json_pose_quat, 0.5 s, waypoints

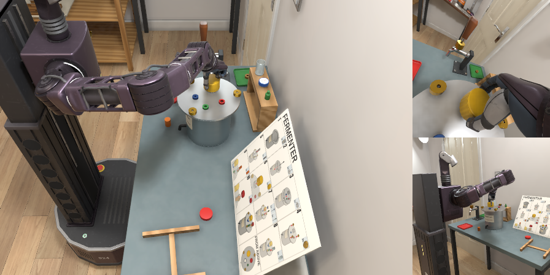R 495 43 958, 0 0 -100, 57 82 -1, 52, tips 12 5 104, 20 71 105, 5 70 106, -8 34 55, -18 33 50. Base. Camera 453 -858 1722, 2 65 -76, 100 -2 1
{"arm": {"position": [0.495, 0.043, 0.958], "rotation": [0.001, -0.297, -0.955, 0.003], "gripper": 0.052, "thumb": [0.012, 0.005, 0.104], "index": [0.020, 0.071, 0.105], "middle": [0.005, 0.070, 0.106], "ring": [-0.008, 0.034, 0.055], "little": [-0.018, 0.033, 0.050]}, "base": [0.000, 0.000, 0.000]}

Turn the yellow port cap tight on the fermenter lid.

{"arm": {"position": [0.495, 0.043, 0.959], "rotation": [0.003, -0.607, -0.795, 0.002], "gripper": 0.034, "thumb": [0.014, 0.027, 0.102], "index": [0.019, 0.060, 0.104], "middle": [0.005, 0.060, 0.103], "ring": [-0.008, 0.034, 0.051], "little": [-0.017, 0.033, 0.047]}}
